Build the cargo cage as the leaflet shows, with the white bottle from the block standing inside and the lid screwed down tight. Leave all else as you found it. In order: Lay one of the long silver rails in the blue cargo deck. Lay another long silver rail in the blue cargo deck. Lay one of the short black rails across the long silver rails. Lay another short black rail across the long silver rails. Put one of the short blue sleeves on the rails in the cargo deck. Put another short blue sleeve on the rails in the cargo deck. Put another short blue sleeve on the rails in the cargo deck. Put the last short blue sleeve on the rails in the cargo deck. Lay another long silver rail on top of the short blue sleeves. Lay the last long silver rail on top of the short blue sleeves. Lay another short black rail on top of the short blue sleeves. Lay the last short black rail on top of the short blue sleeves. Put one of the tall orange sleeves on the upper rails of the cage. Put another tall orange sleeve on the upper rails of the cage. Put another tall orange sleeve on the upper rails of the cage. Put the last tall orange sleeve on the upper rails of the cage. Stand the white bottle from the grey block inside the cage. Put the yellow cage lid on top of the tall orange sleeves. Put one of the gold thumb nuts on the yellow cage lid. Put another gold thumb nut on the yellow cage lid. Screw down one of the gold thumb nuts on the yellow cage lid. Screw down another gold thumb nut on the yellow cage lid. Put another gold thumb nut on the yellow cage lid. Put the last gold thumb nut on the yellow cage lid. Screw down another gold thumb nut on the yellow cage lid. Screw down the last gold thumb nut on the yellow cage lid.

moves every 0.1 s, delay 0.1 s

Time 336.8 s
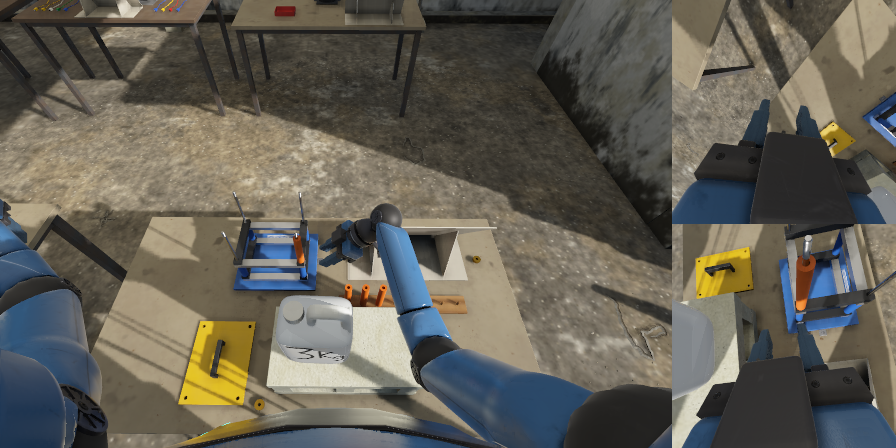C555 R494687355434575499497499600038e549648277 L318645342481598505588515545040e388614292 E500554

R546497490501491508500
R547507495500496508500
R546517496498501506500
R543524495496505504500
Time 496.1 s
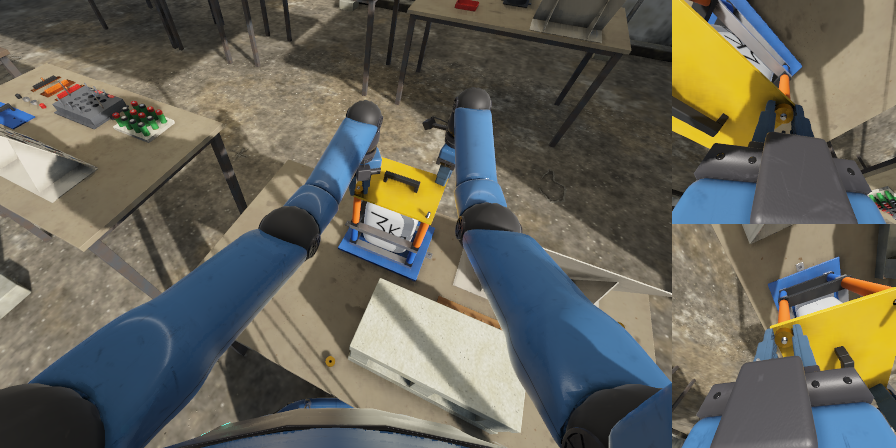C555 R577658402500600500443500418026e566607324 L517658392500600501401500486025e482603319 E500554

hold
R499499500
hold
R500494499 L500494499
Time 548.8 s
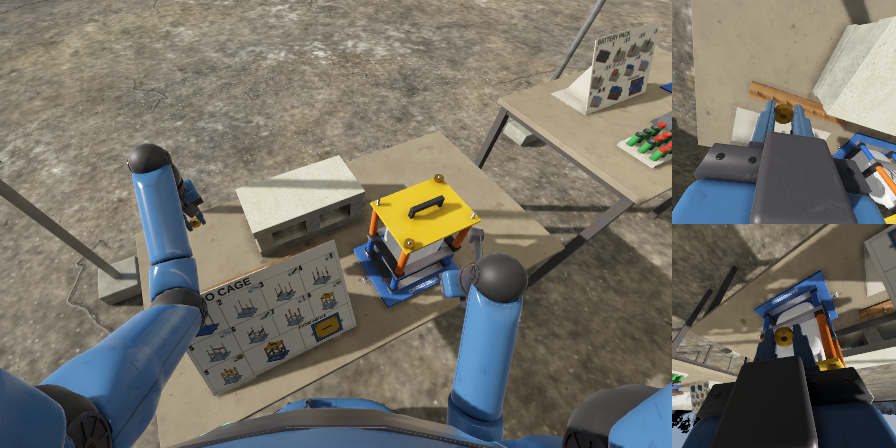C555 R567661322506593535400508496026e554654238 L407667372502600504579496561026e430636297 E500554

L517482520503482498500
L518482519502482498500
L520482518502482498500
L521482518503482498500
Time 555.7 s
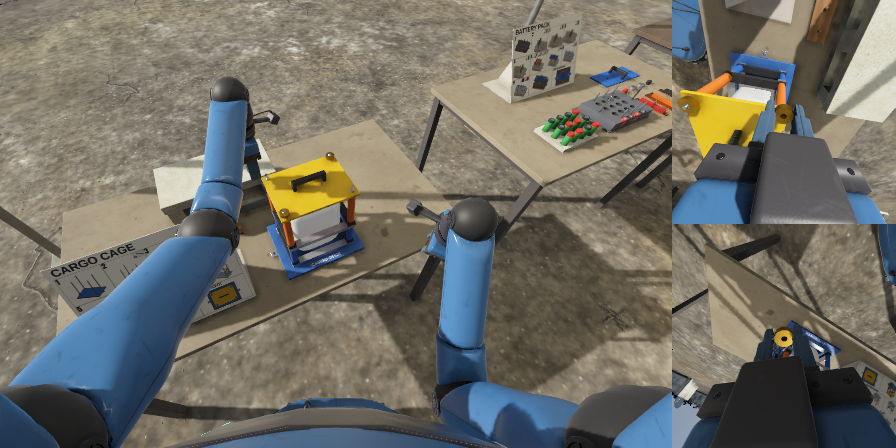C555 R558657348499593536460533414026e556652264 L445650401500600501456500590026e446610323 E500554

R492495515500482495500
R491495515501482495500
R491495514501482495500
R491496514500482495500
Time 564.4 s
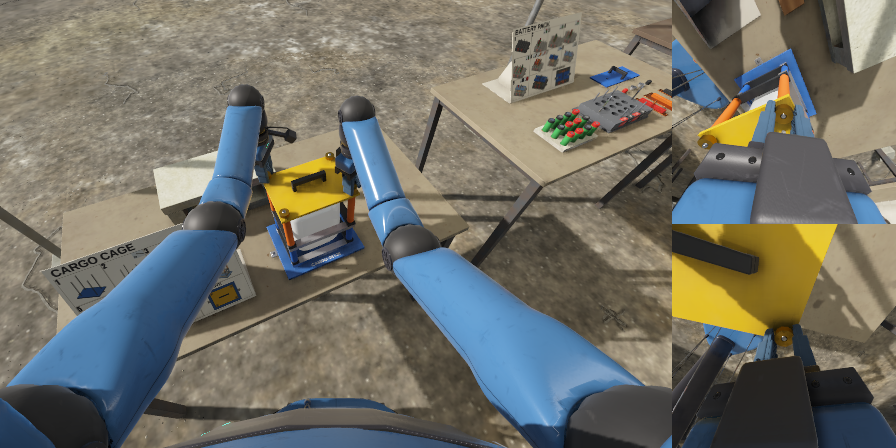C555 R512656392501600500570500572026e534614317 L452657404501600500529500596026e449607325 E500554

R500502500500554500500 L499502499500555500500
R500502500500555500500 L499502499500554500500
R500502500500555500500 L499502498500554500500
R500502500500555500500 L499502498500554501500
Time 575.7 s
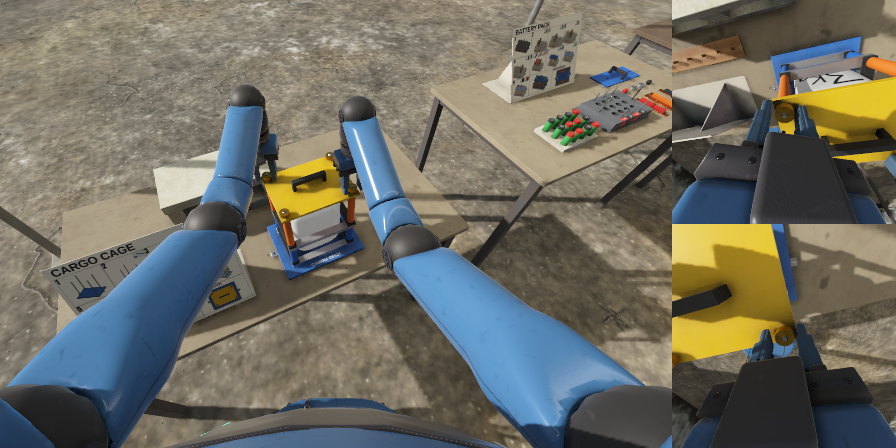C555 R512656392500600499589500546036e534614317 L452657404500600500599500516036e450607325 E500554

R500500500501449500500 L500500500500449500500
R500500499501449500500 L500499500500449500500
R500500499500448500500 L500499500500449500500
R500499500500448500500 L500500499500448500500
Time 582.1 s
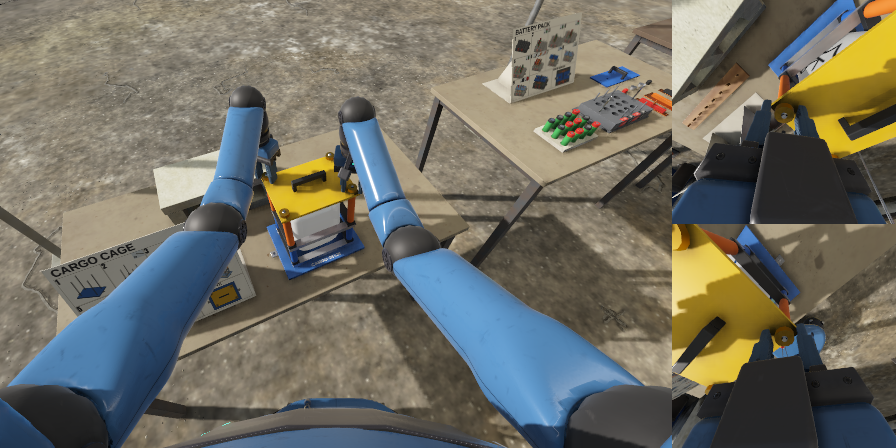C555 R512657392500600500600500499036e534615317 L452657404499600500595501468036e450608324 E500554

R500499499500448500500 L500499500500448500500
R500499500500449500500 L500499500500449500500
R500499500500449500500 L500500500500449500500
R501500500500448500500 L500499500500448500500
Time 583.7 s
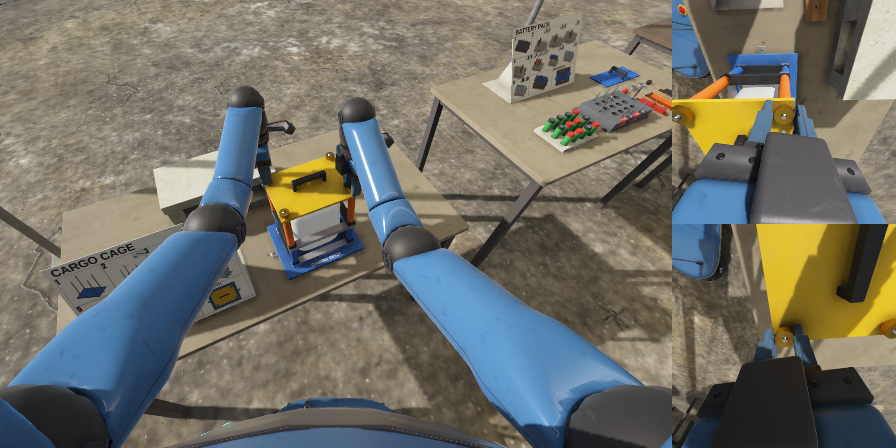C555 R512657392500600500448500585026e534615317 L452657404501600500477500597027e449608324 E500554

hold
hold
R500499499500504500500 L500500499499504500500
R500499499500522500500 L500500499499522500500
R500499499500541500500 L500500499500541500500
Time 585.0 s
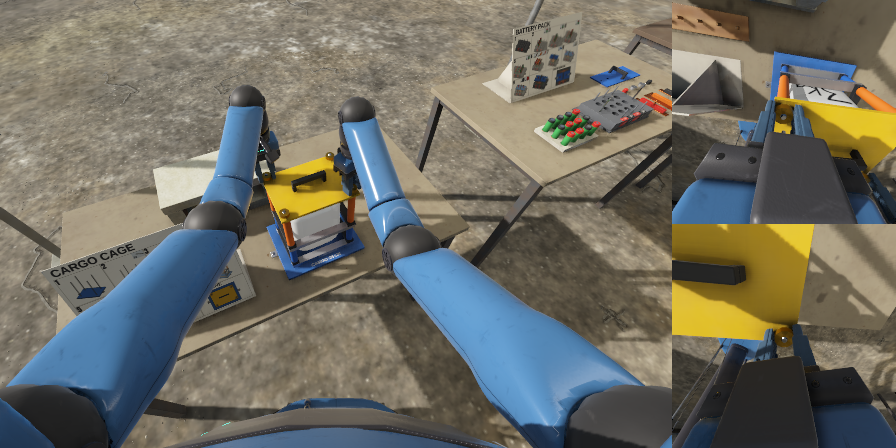C555 R512657392500600500581500559026e534614317 L452657404500600499595500531026e450607324 E500554

R500499499500551500500 L499500498500551500500
R500499499500552500500 L499500498500552500500
R500499499500552500500 L499500498500552500500
R500500499500551500500 L499500498500551500500
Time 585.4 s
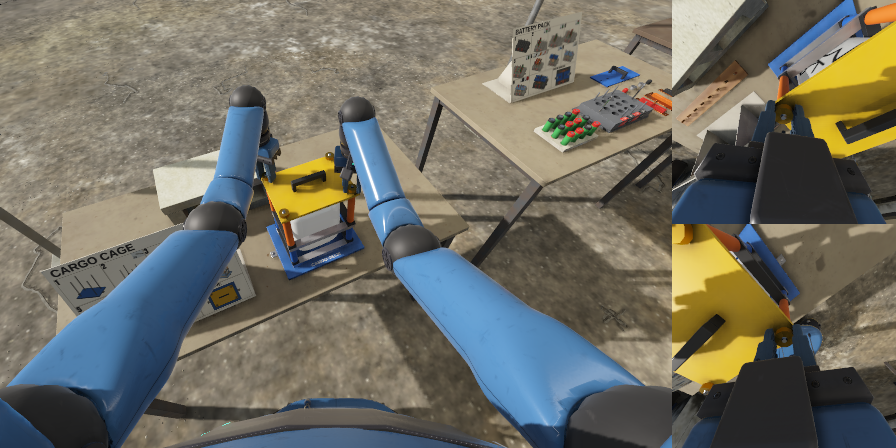C555 R512657392500600500599500484026e534614317 L452657404499600500589500455026e450607324 E500554

R500500499500551500500 L498500498500551500500
R500500499500551500500 L498500498500551500500
R500500499500551500500 L498500499500551500500
R500500499500551500500 L498500499500551500500
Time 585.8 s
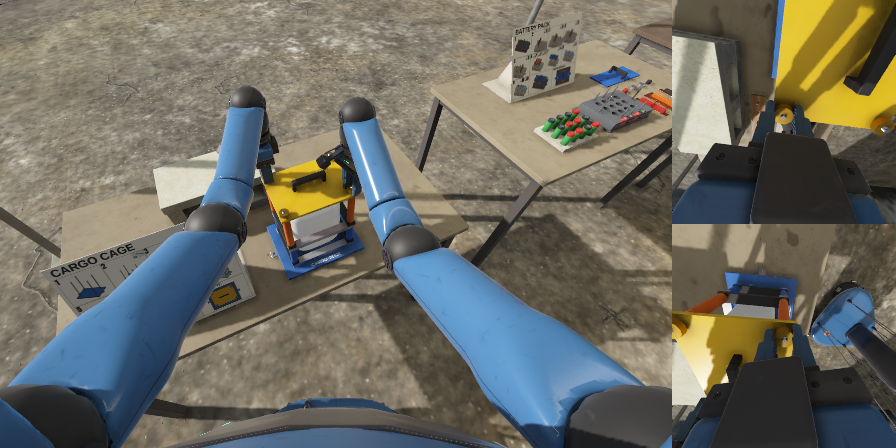C555 R512657392500600500559500419026e534614317 L452657404500600500531500405026e450608324 E500554

R500500499500551500500 L498500499500551500500
R500500499500552500500 L498500499500551500500
R500500499500552500500 L498500499500551500500
R500500499500551500500 L498500500500551500500
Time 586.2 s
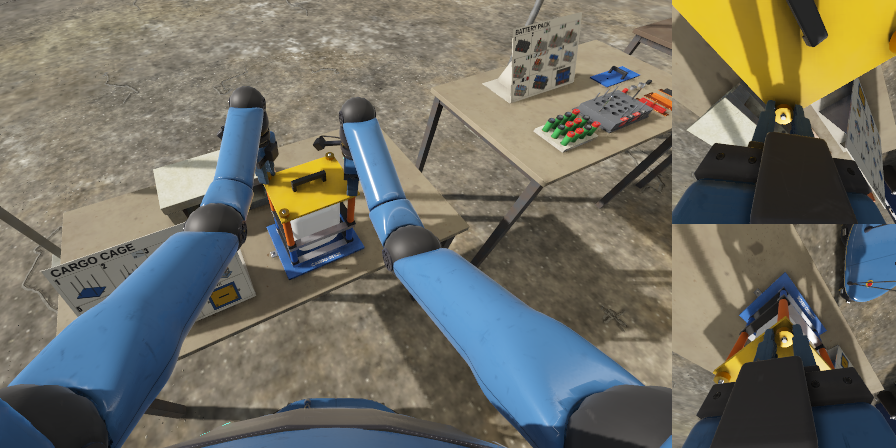C555 R512657392500600500495500400026e534615317 L452657404500600500464500407026e450608324 E500554

R500500499500551500500 L498500500500551500500
R500500499500548500515 L498500500501548500514
R500500499500531500510 L498500500501531500510
R500500499500512500500 L498500500500512500500
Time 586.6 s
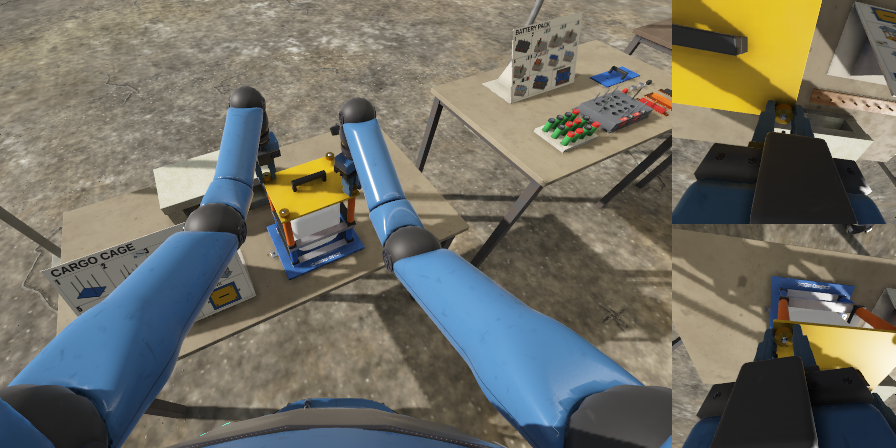C555 R512657392500600500421500439026e534615317 L452657404500600500406500467026e450608324 E500554

hold
R499499500 L500499500
hold
R500499500
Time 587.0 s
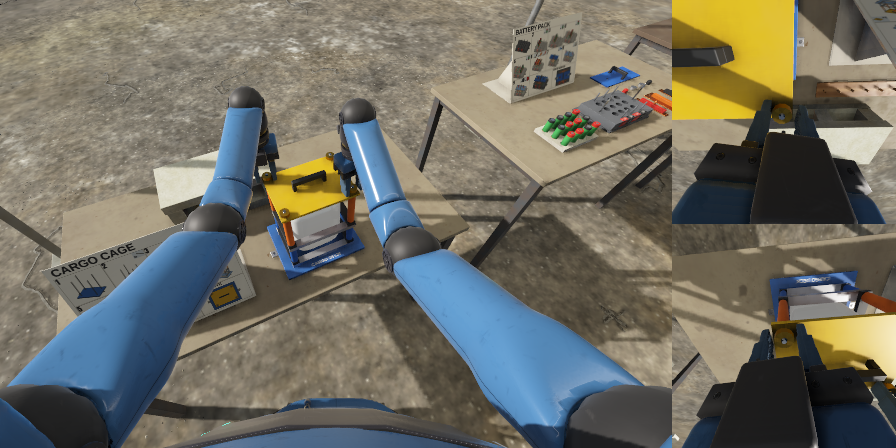C555 R513657392500600500415500448036e534615317 L452657404500600500403500477036e449608324 E500554

hold
hold
hold
R500499500500478500500
R500499500500457500500
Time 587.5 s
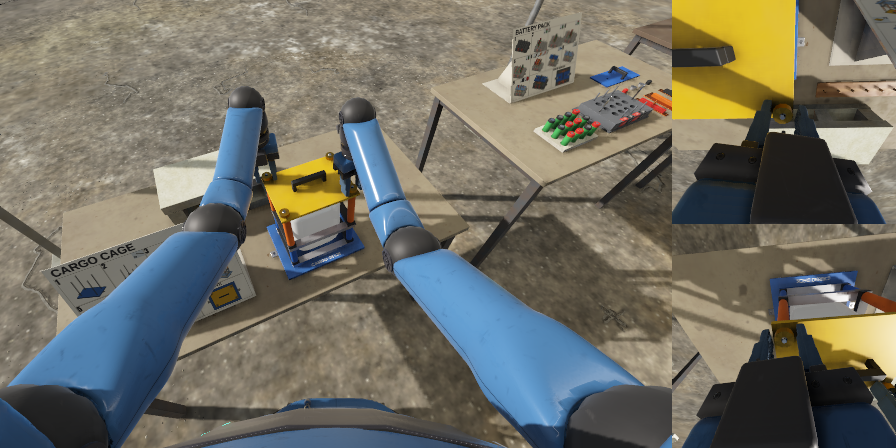C555 R513657392500600500417500444036e534615317 L452657404500600500403500477036e449608324 E500554

R500500500500450500500
R500500499500448500500 L500500500500496500500
R500499499500448500500 L500500500500478500500
R500500500500449500500 L500499500500459500500
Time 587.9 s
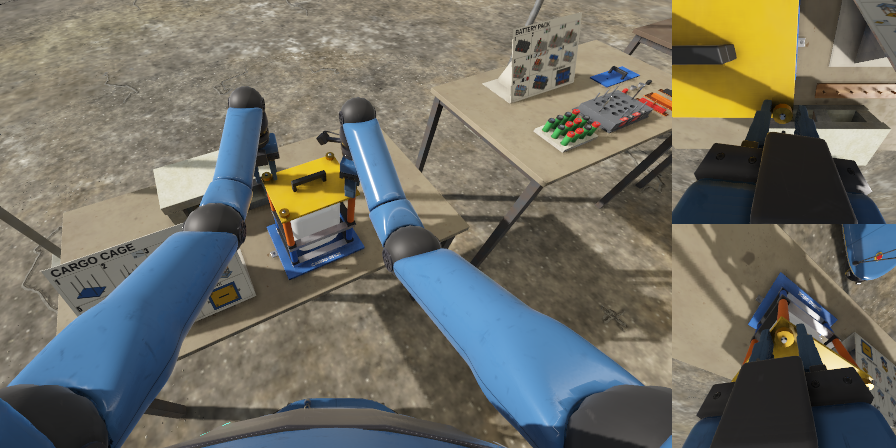C555 R513657392500600500480500402036e534615317 L452658404500600500405500470036e449608324 E500554

R500500500500449500500 L500499499500451500500
R500499499500448500500 L500500499500449501500
R500499499500449500500 L500500500500448501500
R500500500500449500500 L500499500500448500500
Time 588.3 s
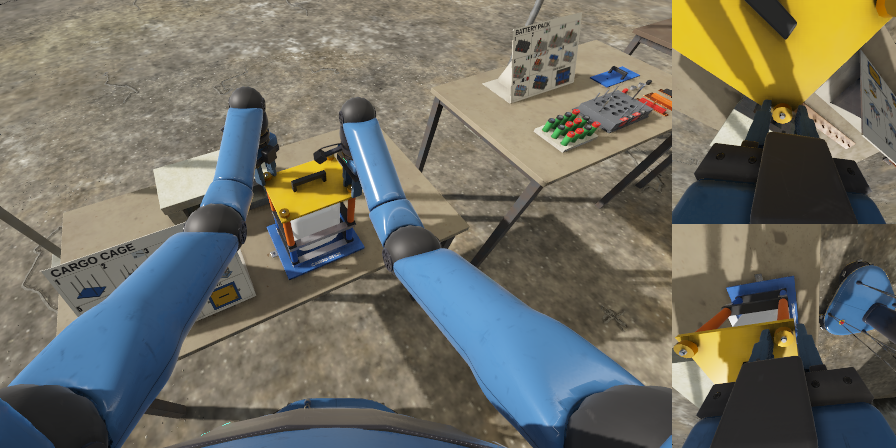C555 R513657392500600500555500416036e534615317 L452658404499600500450500413036e450608324 E500554

R500500500500448500500 L500499499500449500500
R500499500500448500500 L500500499500449500500
R500499499500449500500 L500500500500449500500
R500500499500449500500 L500500500500448500500
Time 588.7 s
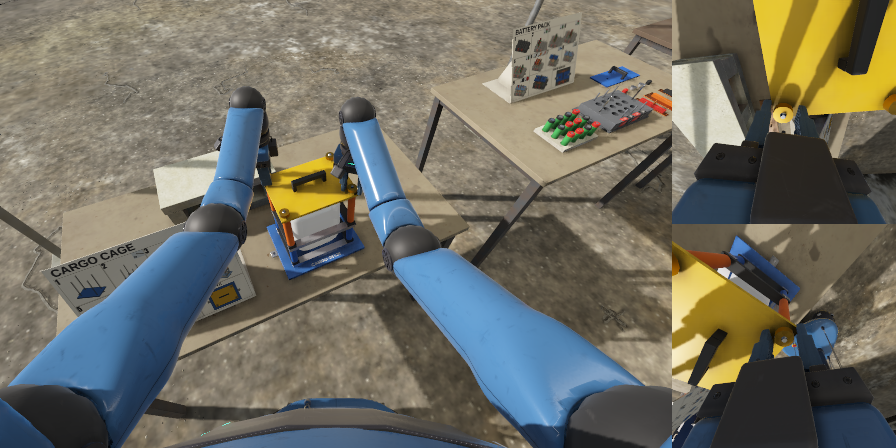C555 R513657392500600500598500480036e534614317 L452658404499600500526500403036e450608324 E500554

R500500500500449500500 L500499500500448500500
R500500500500449500500 L500499499500449500500
R500499500500448500500 L500499499500449500500
R500500499500448500500 L500500499500449500500
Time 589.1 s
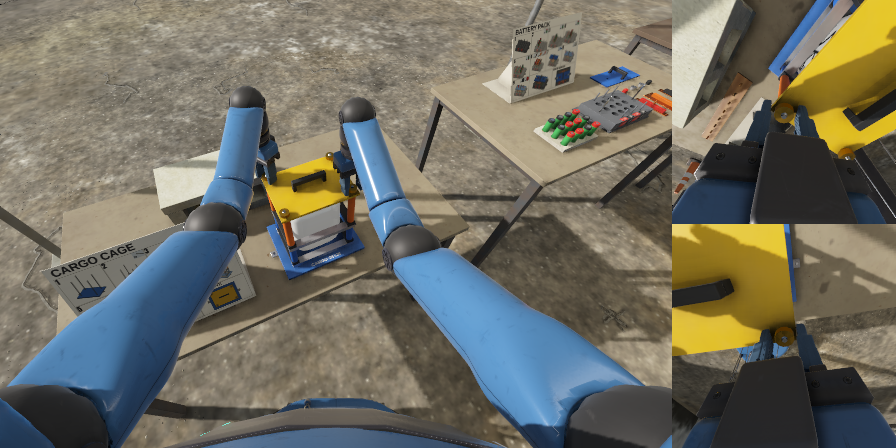C555 R512657392500600500589500546036e534614317 L452657404499600500581500442036e450608324 E500554

R500500500500449500500 L500500500500449500500
R500500500500449500500 L500500500500448500500
R500499500501448500500 L500499500500448500500
R500499499501448500500 L500499500500449500500
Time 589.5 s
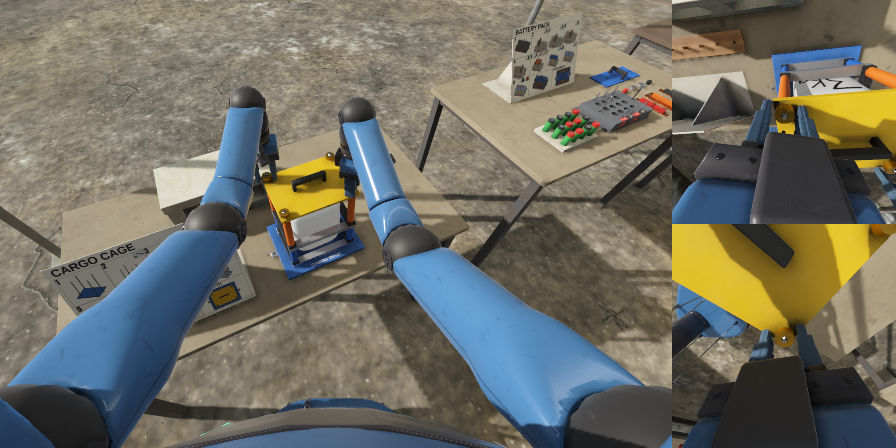C555 R512657392500600499530501595036e534614317 L452658404500600500599500517036e450607324 E500554

R500500499500449500500 L500499499500449500500
R500500500500452500500 L500499499500452500500
R500499500500470500500 L500500500500470500500
hold
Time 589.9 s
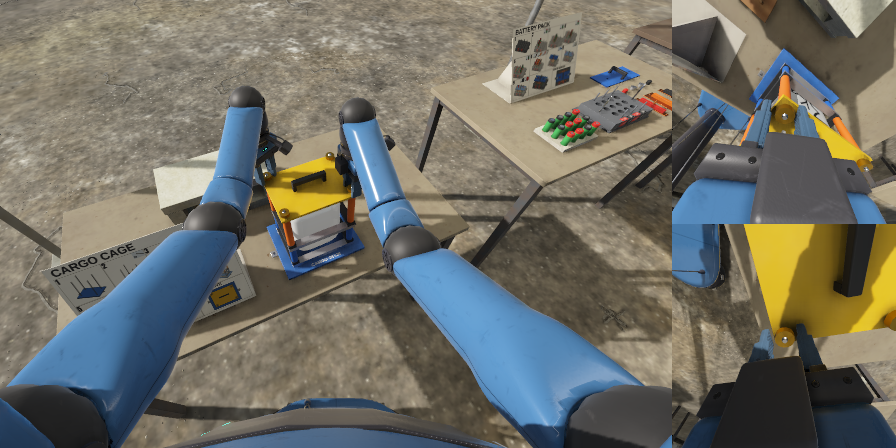C555 R512657392500600500451500587036e534615317 L452657404500600499555501583036e450607324 E500554

hold
R500500500500500500464 L501499500500500500464
hold
hold
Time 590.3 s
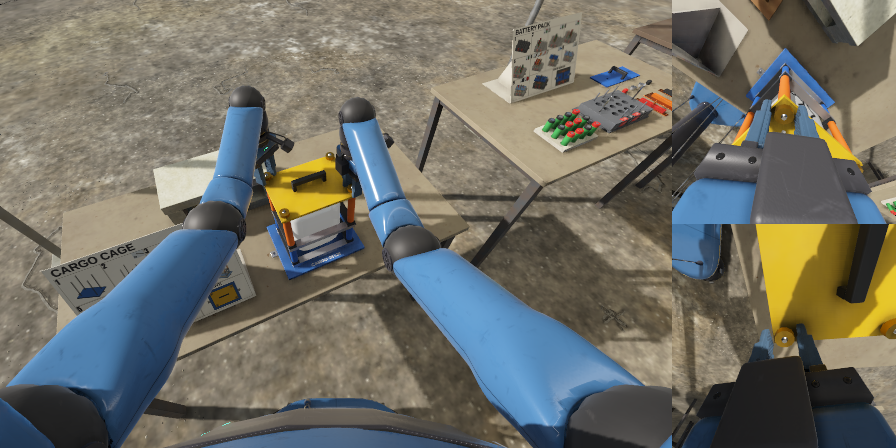C555 R512657392500600500447500585036e534615317 L452657404500600499552501585036e450607325 E500554

L500500499
hold
hold
hold
hold
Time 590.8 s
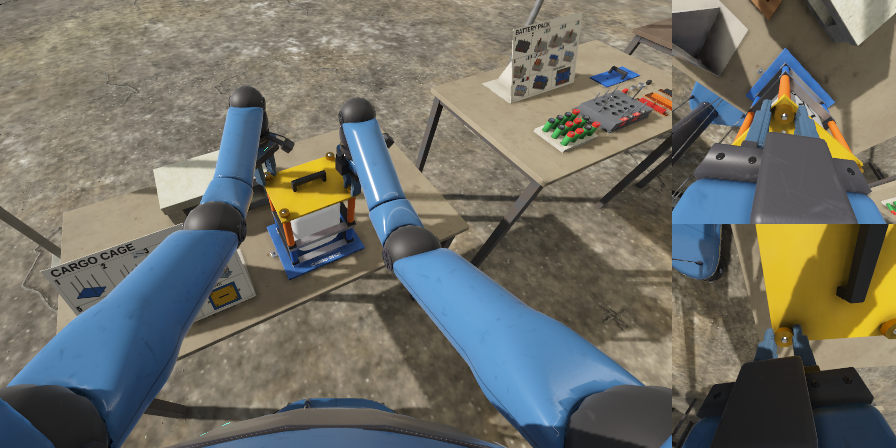C555 R512657392500600500447500585026e534614317 L452657404500600499552501585036e450607324 E500554

hold
hold
R501499499500504500500 L499499499500504500500
R501499499500522500500 L499499499500522500500
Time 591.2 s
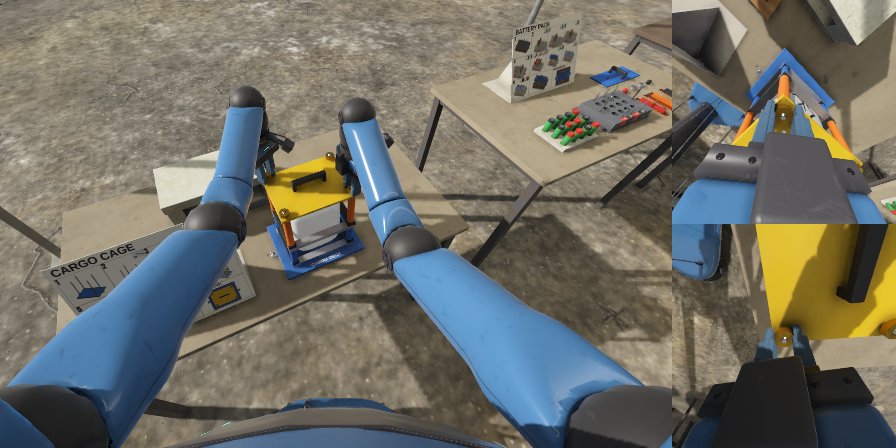C555 R512657392500600500447500585026e534615317 L452657404500600499552500585026e450607324 E500554

R500499499500541500500 L499499499500541500500
R500499499500550500500 L499499499500549500500
R500499499500552500500 L499499499500551500500
R501499499500551500500 L499499499500552500500
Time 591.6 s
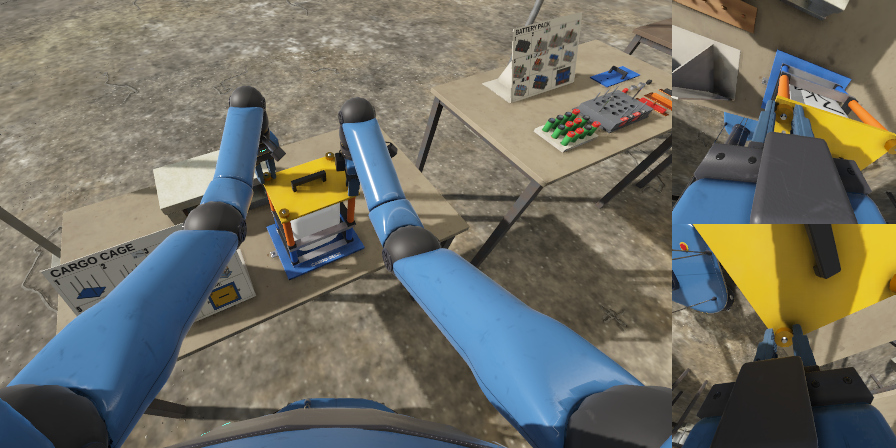C555 R512657392500600500497500600026e534615317 L452657404500600499587500549026e450607324 E500554

R501499499500551500500 L499499499500551500500
R500499499500551500500 L499499499500551500500
R500499499500551500500 L499499499500552500500
R500499499500552500500 L499499499500552500500
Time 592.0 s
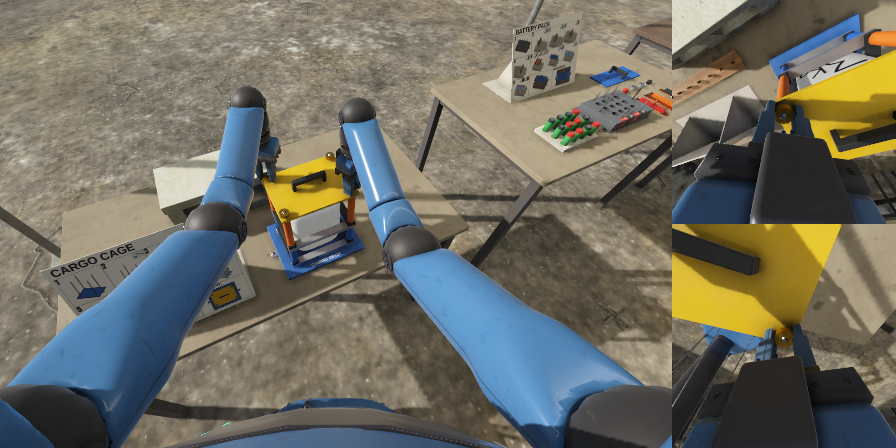C555 R512657392500600500568500573026e534615317 L452658404499600500596500473026e450607324 E500554

R500499499500552500500 L499499499500551500500
R500499499500551500500 L499500499500551500500
R500499499500551500500 L499500499500551500500
R500500499500551500500 L499500499500551500500
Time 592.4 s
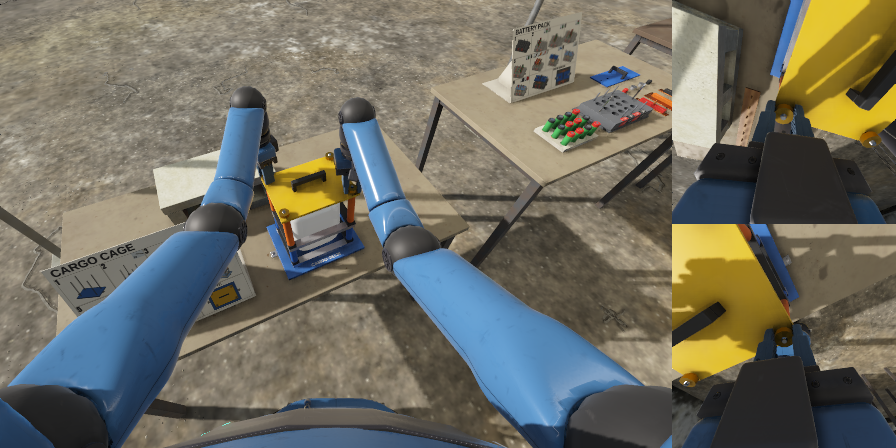C555 R512657392500600500600500504026e534615317 L452658404499600500549501413026e450608324 E500554

R500500499500551500500 L499500499500551500500
R500500499500551500500 L499500499500551500500
R500500499500551500500 L499500499500551500500
R500500499500551500500 L499500499500551500500
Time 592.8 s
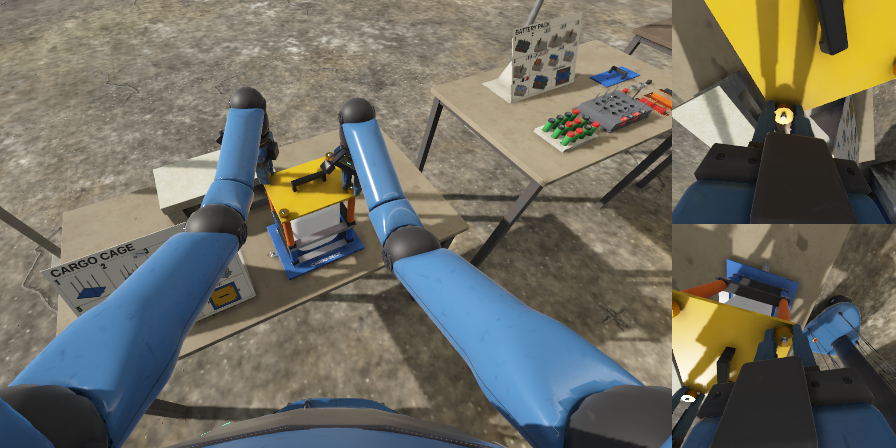C555 R512657392500600500574500433026e534615317 L452658404499600501473501404026e450608324 E500554

R500500499500551500500 L499500499500551500500
R500500499500552500500 L499500499500551500500
R500500499500552500500 L499500499500548500500
R500500499500551500500 L499500499500530500500
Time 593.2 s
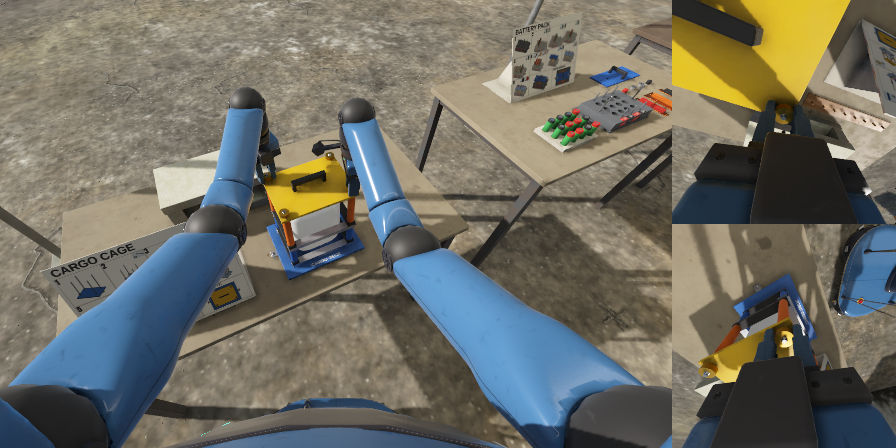C555 R512657392500600500505500400026e534615317 L452658404500600501413501450026e450609324 E500554

R500500499500551500500
R500500499500551500500
R500500499500548500514 L499500499500500500515
R500500499500531500510 L499500499500501500510
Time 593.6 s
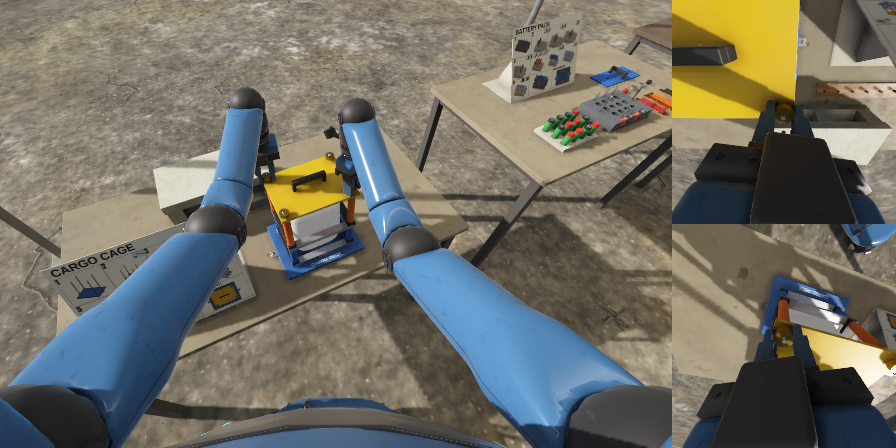C555 R512657392500600500433500426026e534615317 L452658404500600501403501475026e449608324 E500554

R500500499500512500500 L499500499500501500500
L499500499500501500500
hold
hold
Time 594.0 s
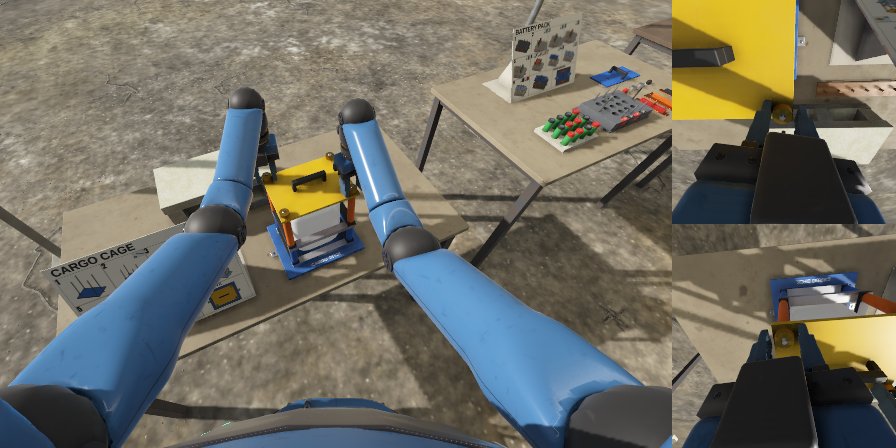C555 R513658392500600500415500448040e534615317 L452658404500600501403500477036e449609324 E500554

hold
R500499500
hold
L500499500
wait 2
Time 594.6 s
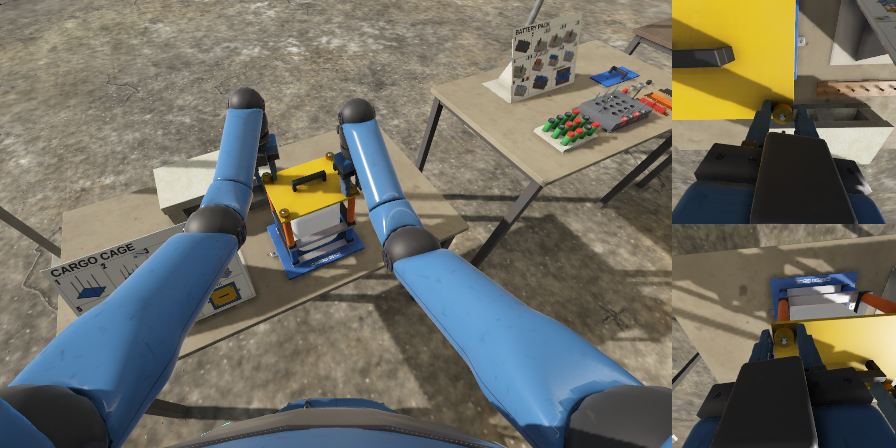C555 R513657392500600500415500447036e534615317 L452658404500600501403501477036e449609324 E500554

R500500500500479500500 L500500500500478500500
R500500500500457500500 L500500500500456500500
R500499500500449500500 L500499499500449500500
R500499500500449500500 L500499499500449500500
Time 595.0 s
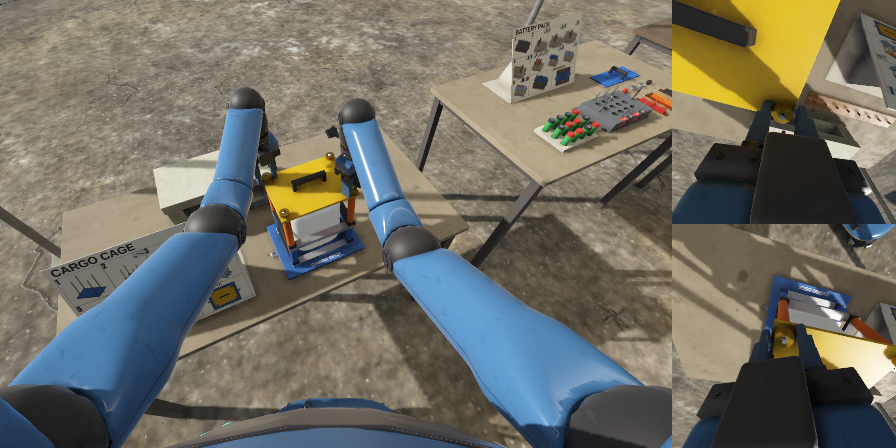C555 R512658392500600500444500417036e534615317 L452658404500600501421501439036e449608324 E500554

R500499500500449500500 L500500499500448500500
R500500499500449501500 L500500500500449500500
R500500499500448501500 L500500500499449500500
R500500500500448500500 L500499500499448500500
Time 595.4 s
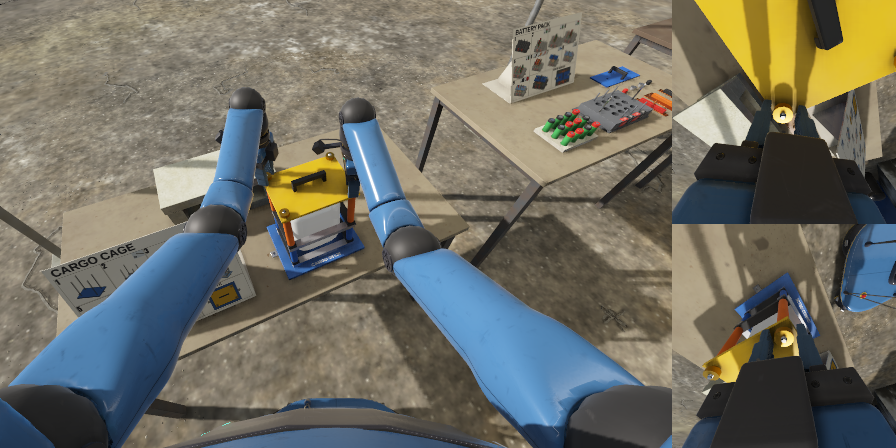C555 R513657392499600500518500402036e534615317 L452658404500600501487501401036e450609324 E500554

R500499500500448500500 L500499500500448500500
R500499499500449500500 L500499499500449500500
R500500499500449500500 L500499499500449500500
R500500500500449500500 L500500499500449500500
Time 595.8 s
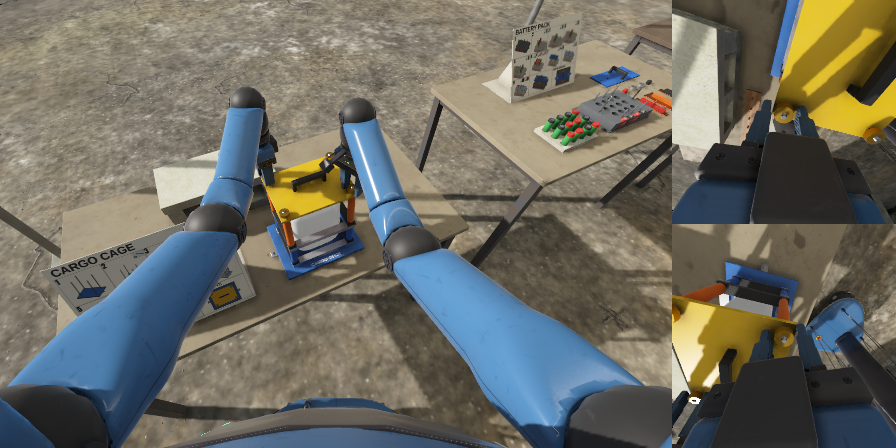C555 R513657392500600500582500443036e534615317 L452658404500600500561500421036e450608324 E500554

R500499500500448500500 L500500500500448500500
R500499500500448500500 L500500500500448500500
R500500500500449500500 L500499500500449500500
R500500500500449500500 L500499499500449500500
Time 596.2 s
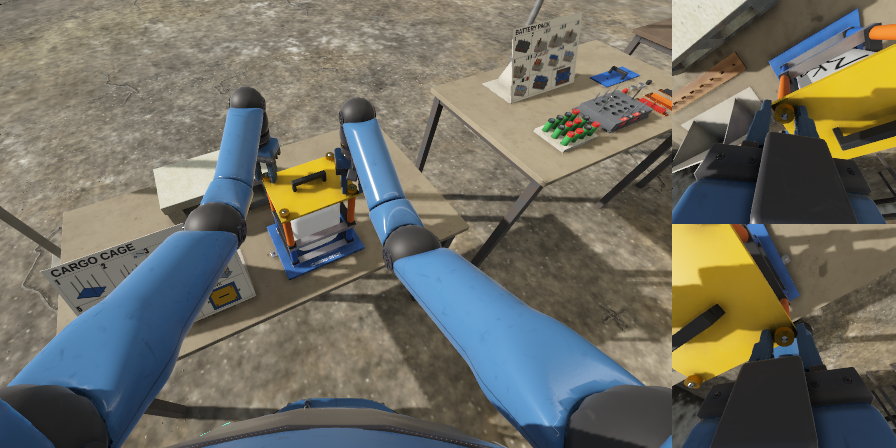C555 R512657392500600499600500509036e534614317 L452658404500600500597500478036e450608324 E500554

R500500499501449500500 L500499499500449500500
R500499499501449500500 L500500500500449500500
R500500499500448500500 L500500500500448500500
R500499500500452500500 L501499500500452500500
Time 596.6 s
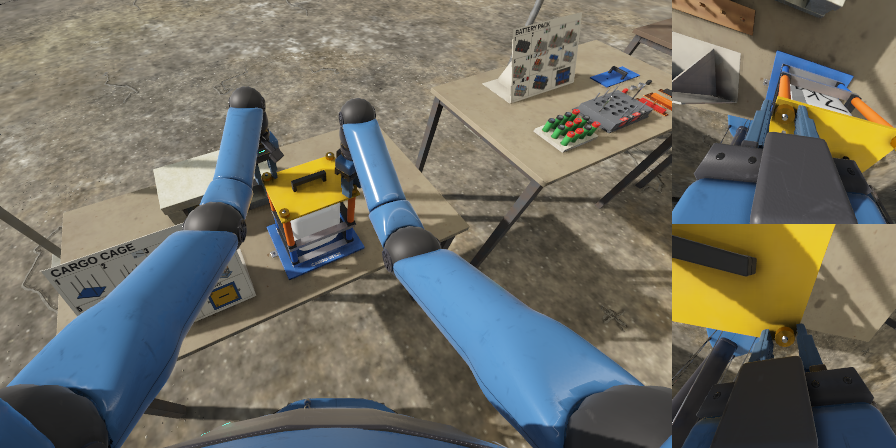C555 R512657392500600500557500582036e534615317 L452658404500600499579500561036e450608324 E500554

R500500500500470500500 L501499500500470500500
hold
hold
R500499500500500500464 L500500499500500500464
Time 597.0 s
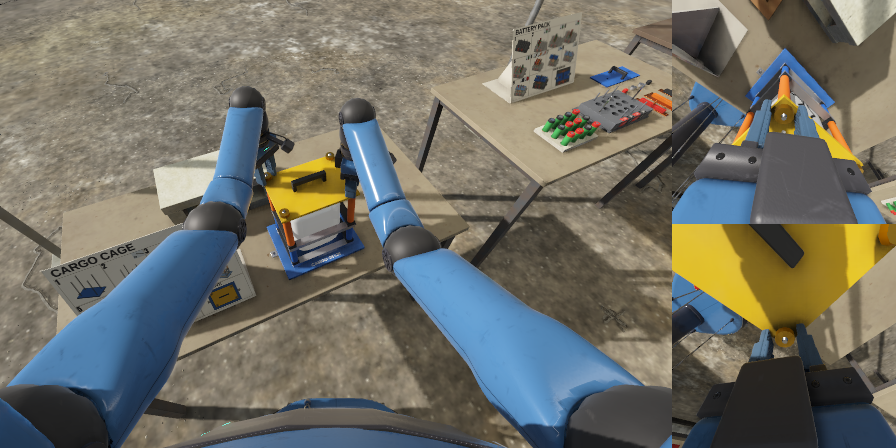C555 R512658392500600500523500597036e534615317 L452658404500600499552500585036e450607324 E500554

hold
hold
hold
L500499500
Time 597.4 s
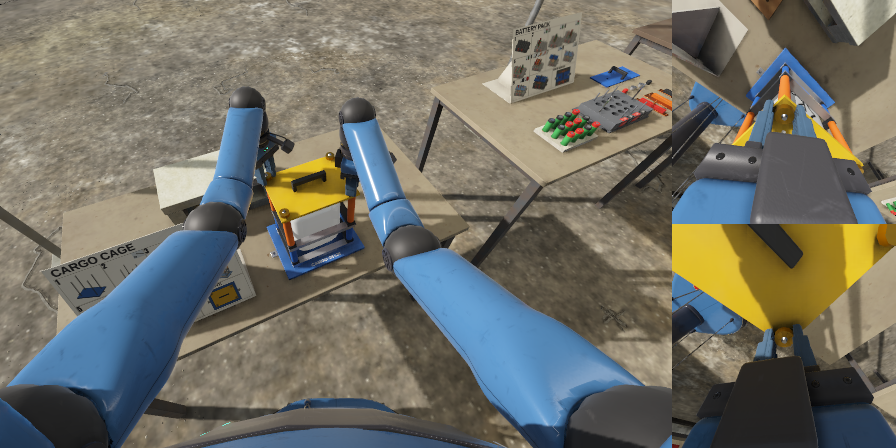C555 R512657392500600500523500597026e534614317 L452658404500600500552500585026e450608324 E500554

hold
R500500499500504500500 L499499499500504500500
R500500499500521500500 L499499499500521500500
R500500499500539500500 L499499499500539500500
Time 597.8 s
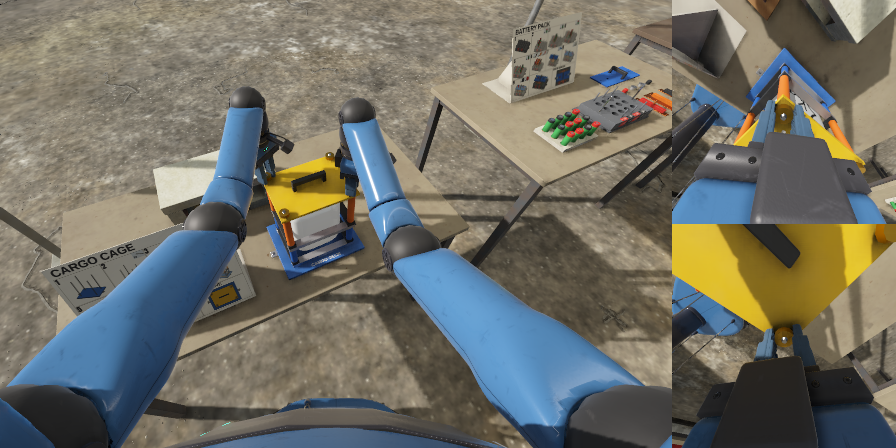C555 R512657392500600500530500596026e534615317 L452658404500600500558500582026e450607324 E500554

R501500499500548500500 L499499499500548500500
R500500499500549500500 L499499499500550500500
R500500499500549500500 L499499499500550500500
R500500499500549500500 L499499499500550500500
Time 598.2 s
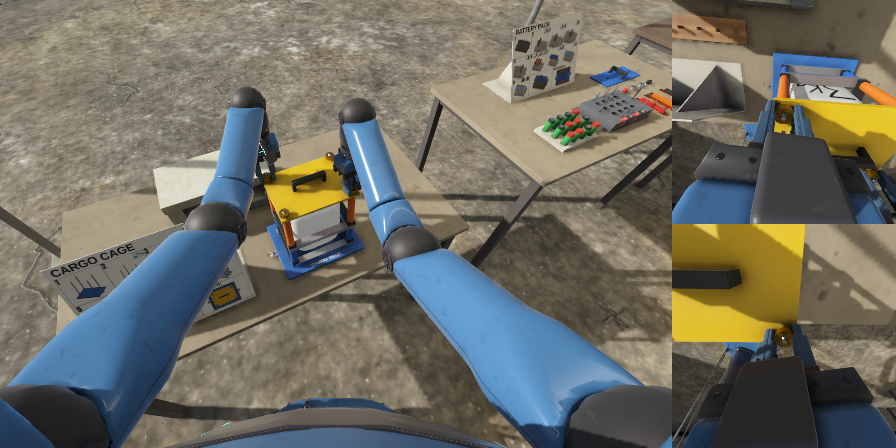C555 R512657392500600500585500553026e534615317 L452658404500600500597500524026e450607324 E500554

R500500499500550500500 L499499499500550500500
R500500499500550500500 L499499499500550500500
R500500499500549500500 L499499499500550500500
R500500499500549500500 L499499499500550500500
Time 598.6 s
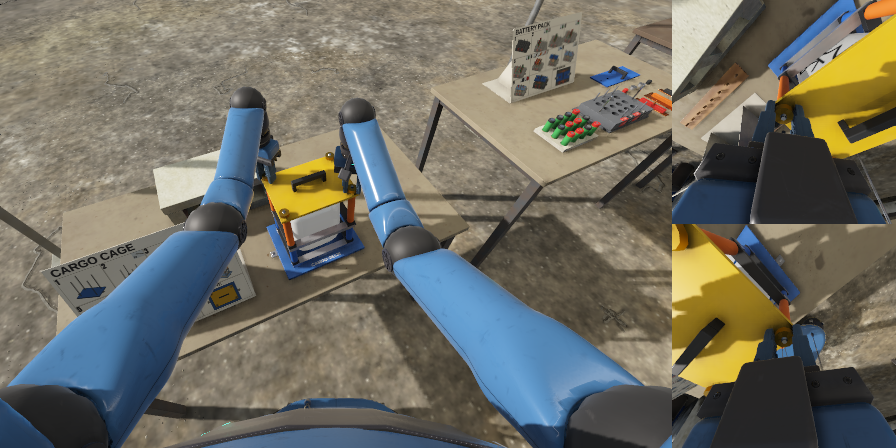C555 R512657392500600500598500480026e534615317 L452658404499600500587500451026e450608324 E500554

R500500499500549500500 L499499499500550500500
R500500499500549500500 L499499499500550500500
R500500499500549500500 L499499499500550500500
R500500499500550500500 L499499499500549500500
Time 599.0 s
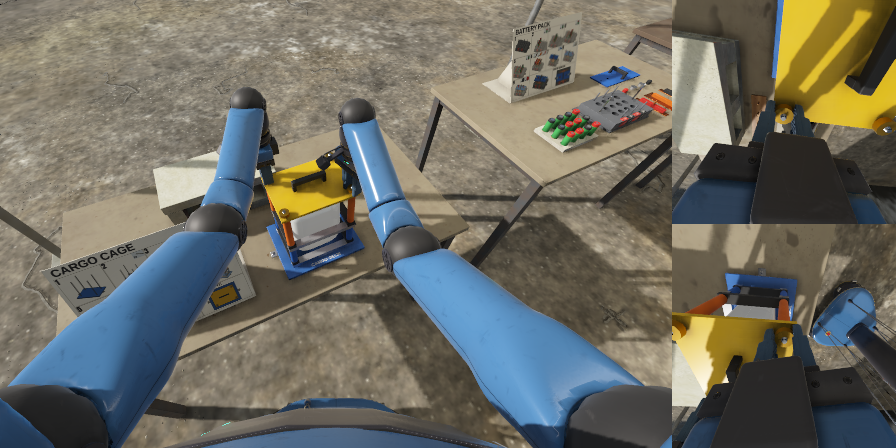C555 R512658392500600500558500419026e534615317 L452658404499600500530501405026e450608324 E500554

R500500499500550500500 L499499499500549500500
R500500499500546500500 L499499499500547500500
R500500499500529500500 L500500499500529500500
L500500499500511500500
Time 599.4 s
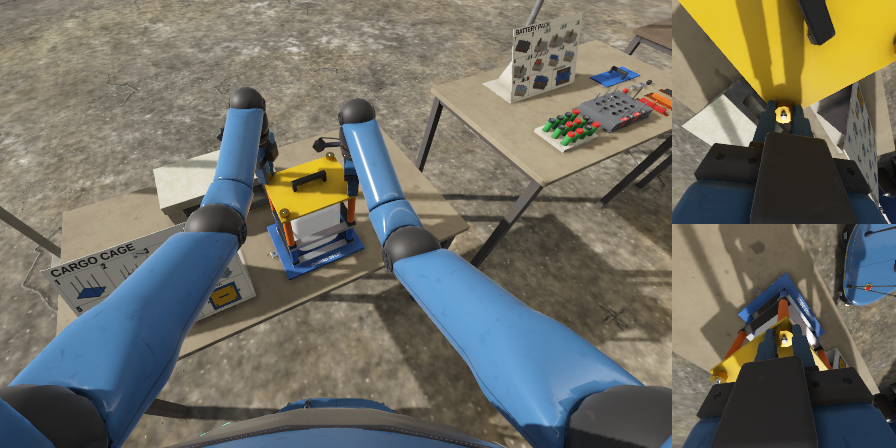C555 R513658392500600500494500400024e534615317 L452658404500600501464501407024e450608324 E500554

hold
hold
R500500499500517500500 L500500498500518500500
R500500499500531500500 L500500498500531500500
